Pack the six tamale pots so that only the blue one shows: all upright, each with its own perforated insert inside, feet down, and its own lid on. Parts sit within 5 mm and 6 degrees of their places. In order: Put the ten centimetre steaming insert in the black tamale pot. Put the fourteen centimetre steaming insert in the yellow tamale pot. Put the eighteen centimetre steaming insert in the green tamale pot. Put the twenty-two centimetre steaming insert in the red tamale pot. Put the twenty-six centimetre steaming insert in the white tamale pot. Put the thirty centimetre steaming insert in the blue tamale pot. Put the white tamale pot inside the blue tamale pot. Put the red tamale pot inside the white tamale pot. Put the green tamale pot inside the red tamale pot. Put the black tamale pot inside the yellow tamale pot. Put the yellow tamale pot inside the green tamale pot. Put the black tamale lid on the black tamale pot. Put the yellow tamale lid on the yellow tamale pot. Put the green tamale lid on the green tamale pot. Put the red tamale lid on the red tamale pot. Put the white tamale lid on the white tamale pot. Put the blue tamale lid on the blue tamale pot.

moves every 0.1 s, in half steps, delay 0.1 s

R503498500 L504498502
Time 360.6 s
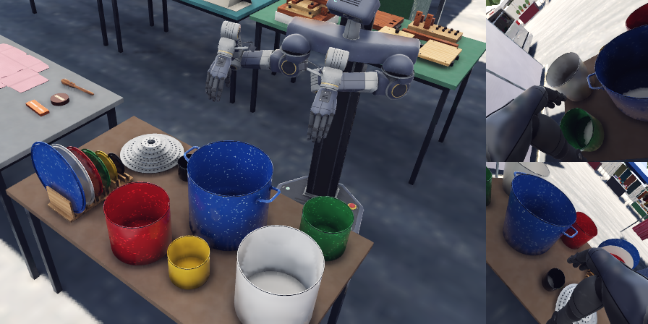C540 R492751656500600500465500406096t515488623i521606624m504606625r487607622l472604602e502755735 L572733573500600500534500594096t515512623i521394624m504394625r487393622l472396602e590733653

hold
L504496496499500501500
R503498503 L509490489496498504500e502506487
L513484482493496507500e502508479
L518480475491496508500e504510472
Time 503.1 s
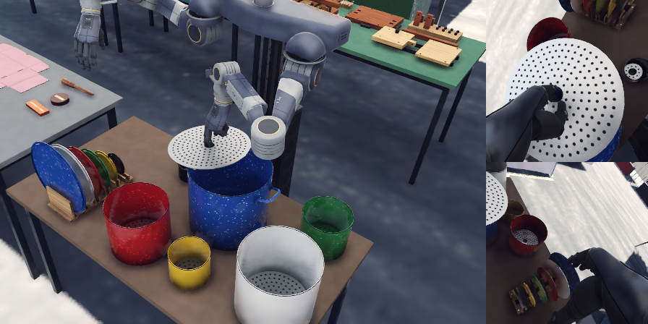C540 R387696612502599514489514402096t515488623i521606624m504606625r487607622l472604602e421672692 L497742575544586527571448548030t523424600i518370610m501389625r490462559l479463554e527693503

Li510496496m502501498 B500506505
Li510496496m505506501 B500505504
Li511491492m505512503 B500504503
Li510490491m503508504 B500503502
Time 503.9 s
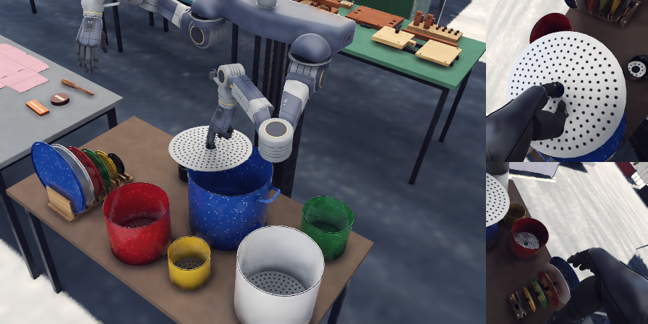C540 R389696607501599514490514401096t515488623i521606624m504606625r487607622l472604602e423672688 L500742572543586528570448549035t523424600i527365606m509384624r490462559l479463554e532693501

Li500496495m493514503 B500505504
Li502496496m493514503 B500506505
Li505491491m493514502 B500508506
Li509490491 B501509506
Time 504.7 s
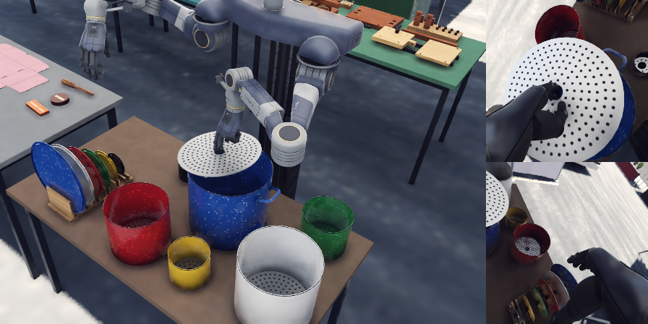C540 R395697598501599514494514401096t515488623i521606624m504606625r487607622l472604602e425672680 L507742566542586530568448551031t523424600i521367608m503389625r490462559l479463554e540693497

Li511491490m497511501 B500509506
Li510494494m497513502 B500508506
Li510496496m496512503 B500507505
Li510496496m495510503 B500505504
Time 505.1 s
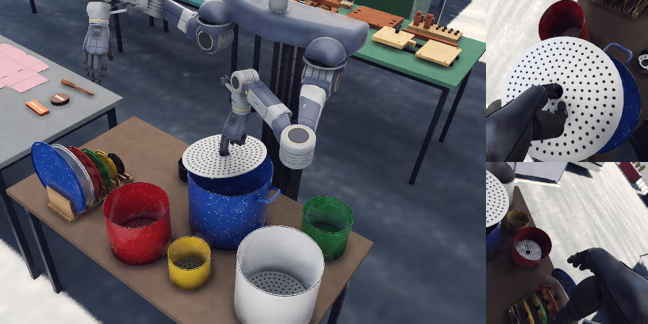C540 R398696593501599514496514401096t515488623i521606624m504606625r487607622l472604602e427672676 L511742564542586530568448553031t523424600i523367608m505390624r490462559l479463554e546693495

Li510496496m494508503 B500503503
Li510496496m494508503 B500502501
Li510496496m493508503
Li510496496
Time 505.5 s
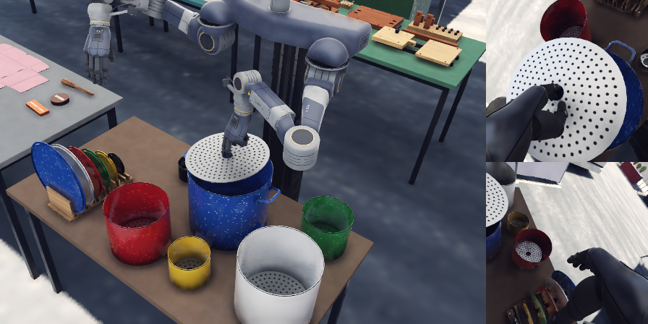C540 R399696591501599514496514401096t515488623i521606624m504606625r487607622l472604602e428672674 L512742563542586531567448553030t523424600i524370610m504390626r490462559l479463554e548693494

Li510496496m494509501
Li510496496m494507500
Li510496496m494505500
Li510495495m495504499
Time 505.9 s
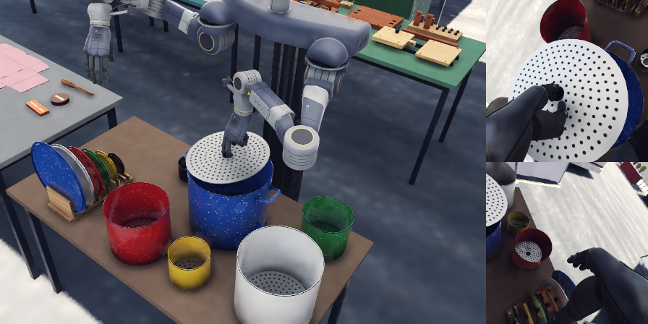C540 R399696591501599514496514401096t515488623i521606624m504606625r487607622l472604602e428672674 L512742563542586531567448553028t523424600i524372612m503391625r490462559l479463554e548693494

Li510493493m495504499
Li509490491m496504499
Li509490491m496505501
L503500500500500500500i508490491m496508503
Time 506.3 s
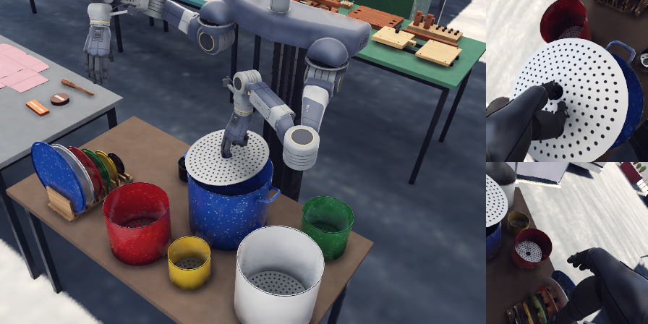C540 R399696591501599514496514401096t515488623i521606624m504606625r487607622l472604602e428672674 L512742563542586531567448553031t523424600i525369609m504388623r490462559l479463554e548693494

Li508490491m496507504
Li508490491m495507504
Li509491490m494509503
Li509493492m493513503
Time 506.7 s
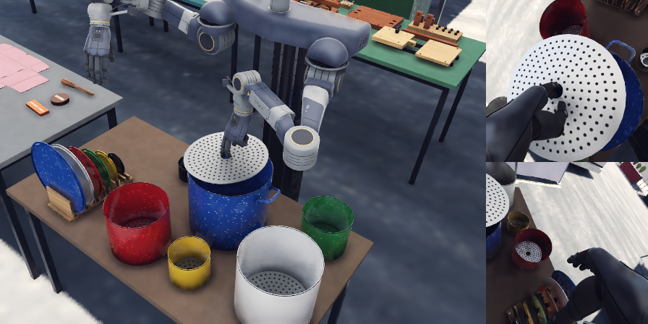C540 R399696591501599514496514401096t515488623i521606624m504606625r487607622l472604602e428672674 L512743563542585531567448553035t523424600i524365606m505384624r490462559l479463554e548693494

Li509497496m493515503
Li510496496
Li510496496m493515502
Li510496496
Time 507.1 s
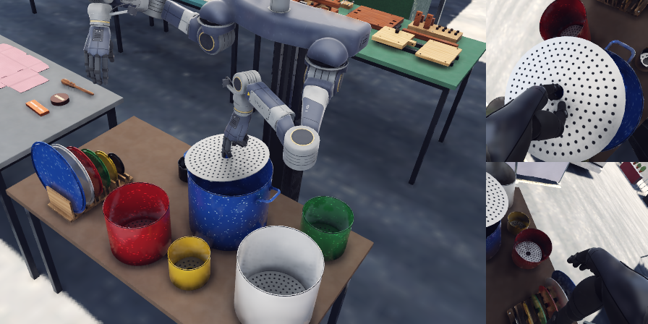C540 R399696591501599514496514401096t515488623i521606624m504606625r487607622l472604602e428672674 L512743563542585531567448553030t523424600i524369610m504389625r490462559l479463554e548693494

Li510496496m494513501
Li510496496m494511501
Li510496496m494509501
Li510496496m494505501
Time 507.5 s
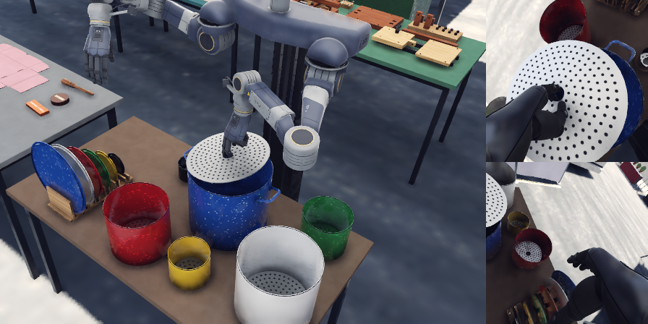C540 R399696591501599514496514401096t515488623i521606624m504606625r487607622l472604602e428672674 L512743563542585531567448553026t523424600i524373612m504393625r490462559l479463554e548693494

Lm495502502
Li510493494m495500502
Li510491492m496499501
Li509490491
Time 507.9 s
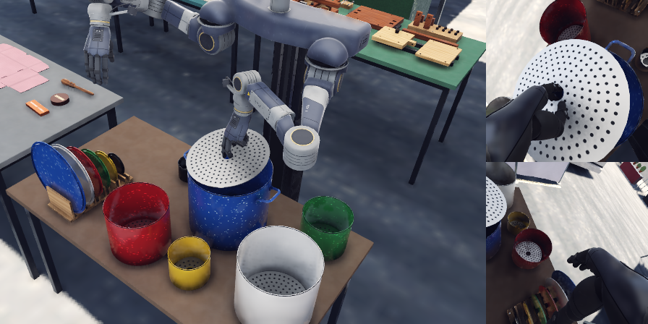C540 R399696591501599514496514401096t515488623i521606624m504606625r487607622l472604602e428672674 L512743563542585531567448553029t523424600i525372612m503388625r490462559l479463554e548693494

Li508490491m497505500
Li508490491
Li507490490m495508501
Li507490490m494512502
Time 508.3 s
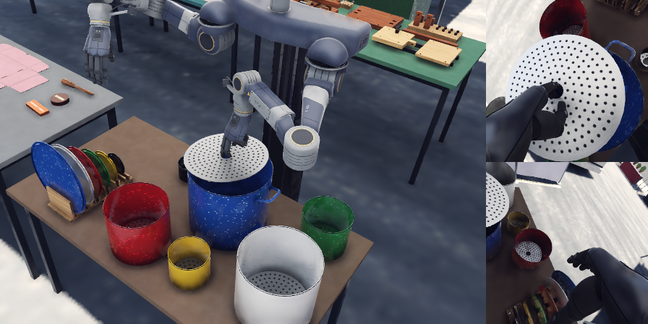C540 R399696591501599514496514401096t515488623i521606624m504606625r487607622l472604602e428672674 L512743563542585531567448553034t523424600i525366607m505385624r490462559l479463554e548693494

Li507495495m493514503
Li508496496m493514503
Li509496496m493514502
Li510497496m494514502
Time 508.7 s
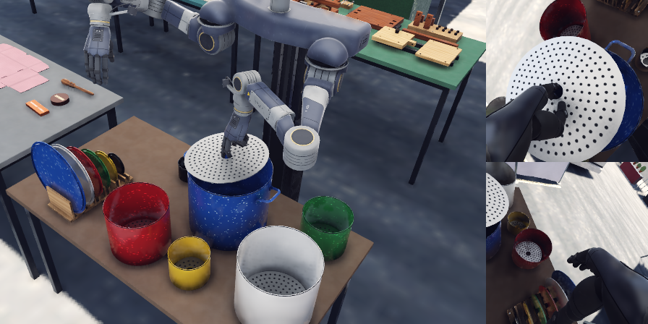C540 R399696591501599514496514401096t515488623i521606624m504606625r487607622l472604602e428672674 L512743563542585531567448553032t523424600i524367608m504388624r490462559l479463554e548693494

Li510496496m494514502
Li510496496m494511503
Li510494494m495509503
Li510495495m495506503
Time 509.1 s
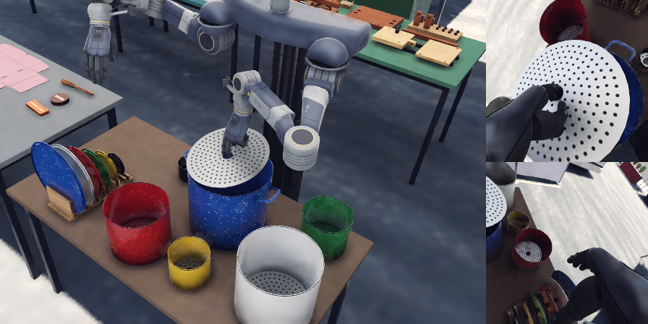C540 R399696591501599514496514401096t515488623i521606624m504606625r487607622l472604602e428672674 L512743563542585531567448553027t523424600i523371611m504393625r490462559l479463554e548693494

Li510492493m495504502
Li511490491m495503500
Lm496503499
Li511490491m496503499
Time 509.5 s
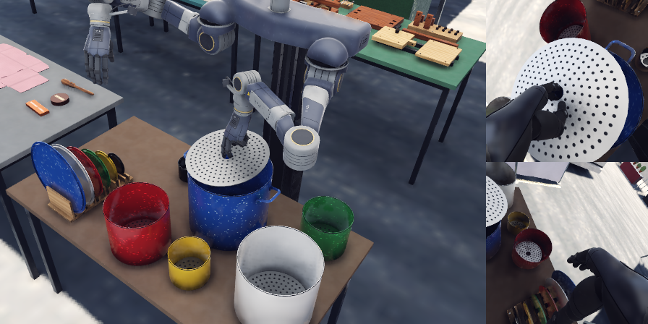C540 R399696591501599514496514401096t515488623i521606624m504606625r487607622l472604602e428672674 L512743563542585531567448553030t523424600i524370610m504388625r490462559l479463554e548693494

Li511491491m496506500
Li510491490m495510501
Li510495494m494514503
Li509496496
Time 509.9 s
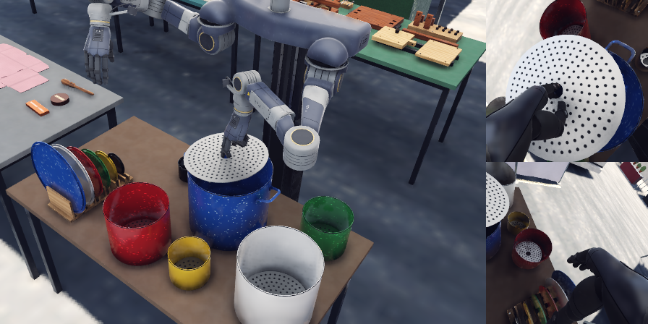C540 R399696591501599514496514401096t515488623i521606624m504606625r487607622l472604602e428672674 L512743563542585531567448553033t523424600i525366607m505387623r490462559l479463554e548693494

Li509496496m493511503
Li509496496m493509503
Li509496496m493508503
Li509496496m493508503
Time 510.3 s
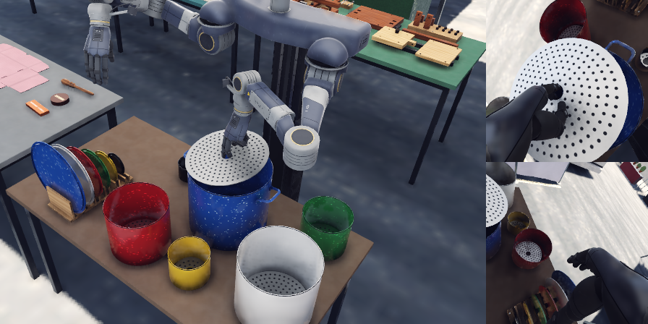C540 R399696591501599514496514401096t515488623i521606624m504606625r487607622l472604602e428672674 L512743563542585531567448553030t523424600i525369610m504389625r490462559l479463554e548693494

Li509496496m494509503
Li509496496
Li509496496m494510501
Li509496496m494507500
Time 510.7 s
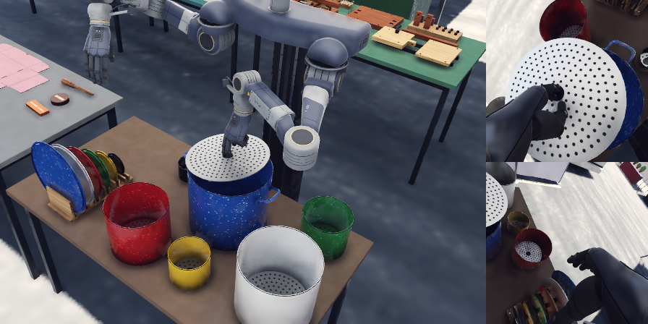C540 R399696591501599514496514401096t515488623i521606624m504606625r487607622l472604602e428672674 L512743563542585531567448553028t523424600i525372612m504390626r490462559l479463554e548693494

Lm494504499
Li509494494m495502498
Li510491492m495501498
Li509490491m496502500
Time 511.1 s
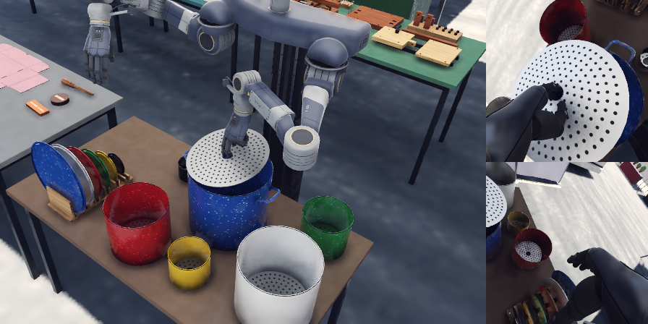C540 R399696591501599514496514401096t515488623i521606624m504606625r487607622l472604602e428672674 L512743563542585531567448553029t523424600i525372611m503390624r490462559l479463554e548693494

Li509490491m496504502
Li509490491m496506504
Li509491490m495506504
Li509491490
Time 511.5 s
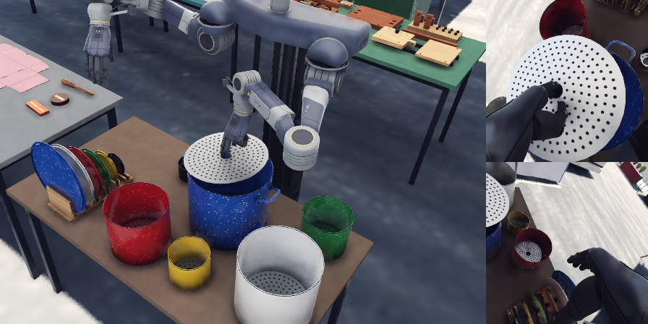C540 R399696591501599514496514401096t515488623i521606624m504606625r487607622l472604602e428672674 L512743563542585531567448553034t523424600i525366607m505384623r490462559l479463554e548693494

Li509491490m494512503
Li509493492m493515503
Li509494493m493514503
Li510495495m493513503
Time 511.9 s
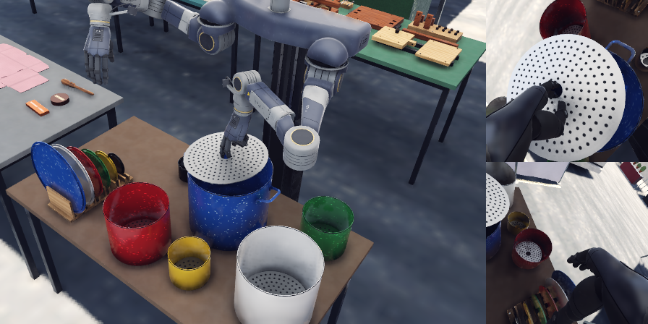C540 R399696591501599514496514401096t515488623i521606624m504606625r487607622l472604602e428672674 L512743563542585531567448553033t523424600i524366606m505386624r490462559l479463554e548693494

Li510497497
Li510498498
Li510497497
hold
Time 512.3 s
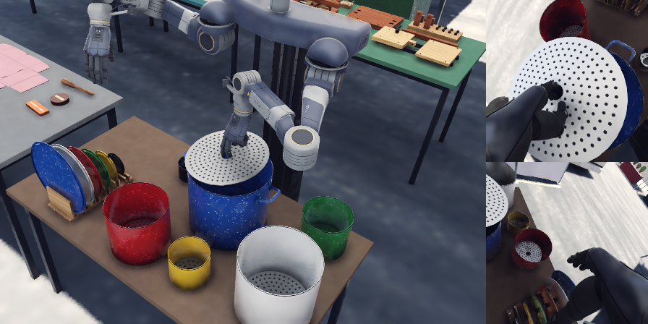C540 R399696591501599514496514401096t515488623i521606624m504606625r487607622l472604602e428672674 L512743563542585531567448553030t523424600i524370609m504389625r490462559l479463554e548693494

Li510494495
Li510492493
Li510490491
hold
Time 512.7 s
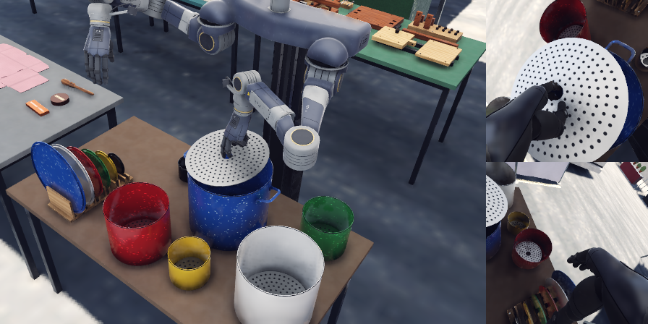C540 R399696591501599514496514401096t515488623i521606624m504606625r487607622l472604602e428672674 L512743563542585531567448553030t523424600i524370609m504389625r490462559l479463554e548693494

L506506503
L507516504499498501500i511490491
L507520504
L504518502i511491490
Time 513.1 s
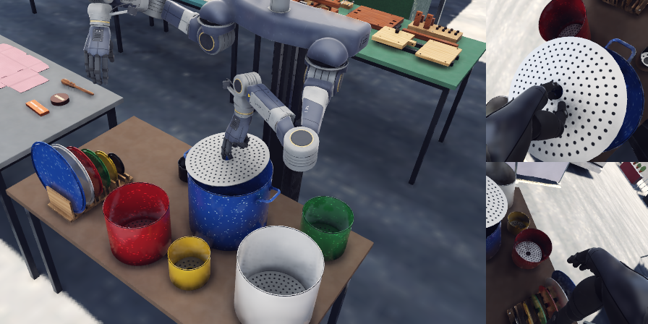C540 R399696591501599514496514401096t515488623i521606624m504606625r487607622l472604602e428672674 L513745563542585531566448554032t523424600i524368608m504388625r490462559l479463554e548694494

L503510500i511492491
Li510495495
Li510496496
Li510496496
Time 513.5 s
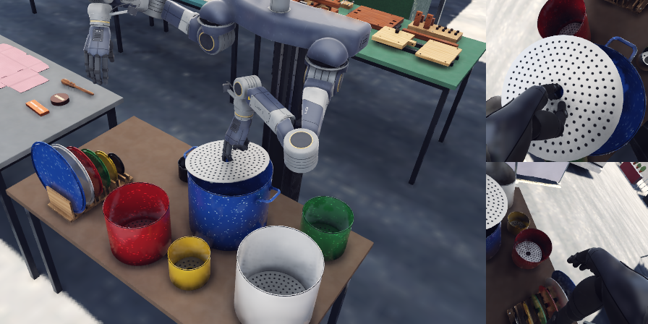C540 R399696591501599514496514401096t515488623i521606624m504606625r487607622l472604602e428672674 L513747563542585531566448554031t523424600i524368609m504388625r490462559l479463554e549696494

Li510496496
Li510496496
hold
Li510496496
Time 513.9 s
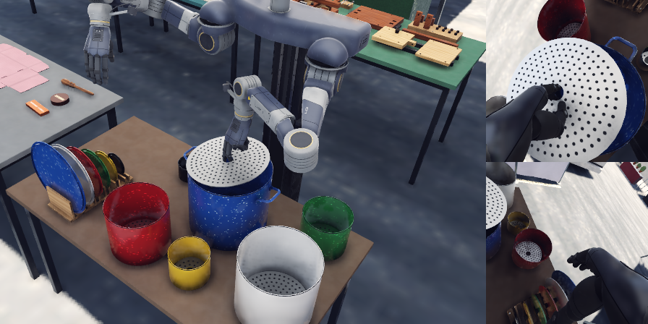C540 R399696591501599514496514401096t515488623i521606624m504606625r487607622l472604602e428672674 L513747563542585531566448554030t523424600i524370611m504389625r490462559l479463554e549696494

Li509496496
hold
Li509496496
Li509496496
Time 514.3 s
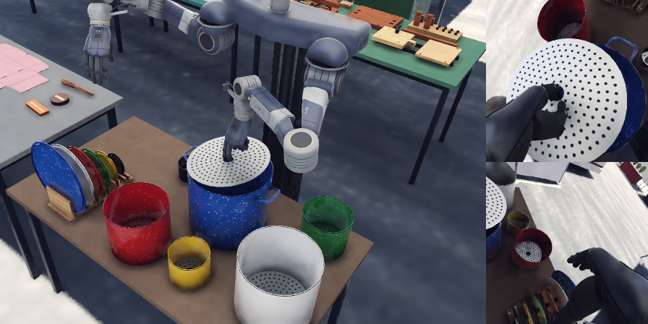C540 R399696591501599514496514401096t515488623i521606624m504606625r487607622l472604602e428672674 L513747563542585531567448554028t523424600i524372612m503390626r490462559l479463554e549696494

Li509495495
Li510493493
Li510490491
hold
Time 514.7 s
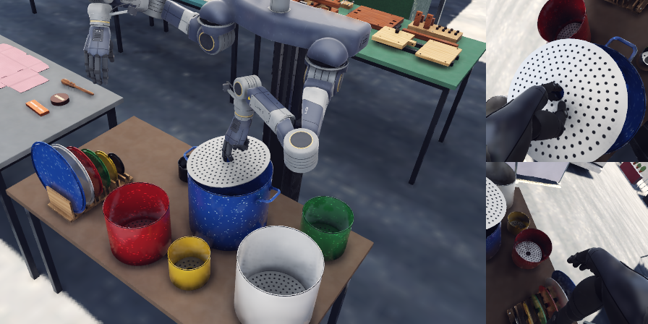C540 R399696591501599514496514401096t515488623i521606624m504606625r487607622l472604602e428672674 L513747563542585531567448554028t523424600i524372611m504391626r490462559l479463554e549696494

Li510490491
Li510490491
hold
Li511490491
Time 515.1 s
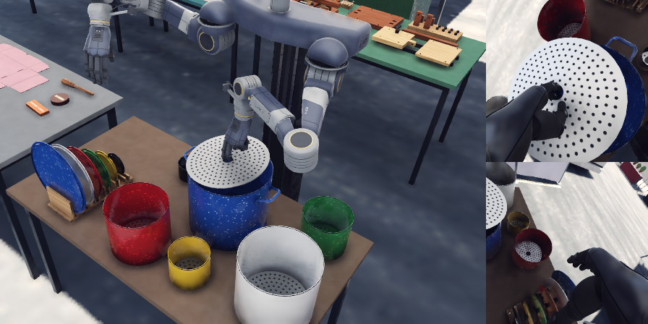C540 R399696591501599514496514401096t515488623i521606624m504606625r487607622l472604602e428672674 L513747563542585531567448554030t523424600i524370609m504389625r490462559l479463554e549696494

Li511490491
hold
Li511492492
Li510496495
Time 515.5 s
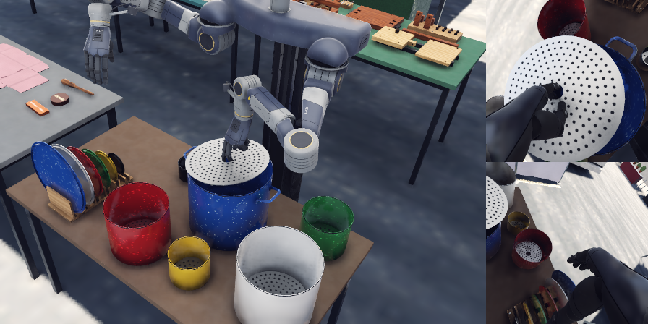C540 R399696591501599514496514401096t515488623i521606624m504606625r487607622l472604602e428672674 L513747563542585531566448554032t523424600i524367608m504388625r490462559l479463554e549696494

Li510497496
hold
Li510492492
Li510490491
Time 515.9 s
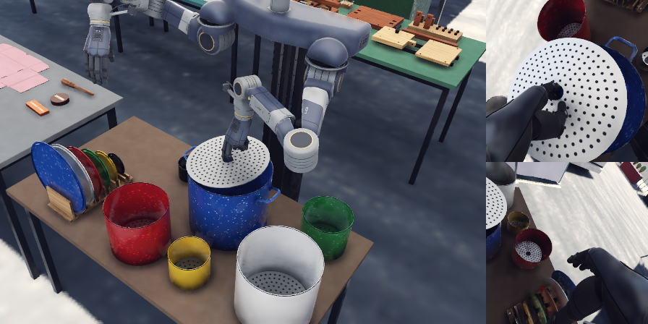C540 R399696591501599514496514401096t515488623i521606624m504606625r487607622l472604602e428672674 L513747563542585531566448554030t523424600i524370610m504389625r490462559l479463554e549696494

hold
Li511490491
Li511491490
hold
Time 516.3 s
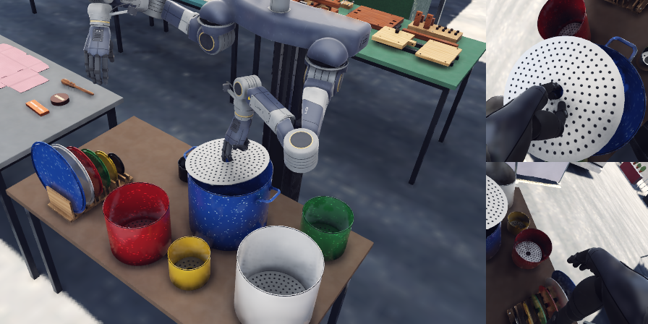C540 R399696591501599514496514401096t515488623i521606624m504606625r487607622l472604602e428672674 L513747563542585531566448554032t523424600i524367608m504388625r490462559l479463554e549696494

Li510495494
Li510496496
Li510496496
Li510496496
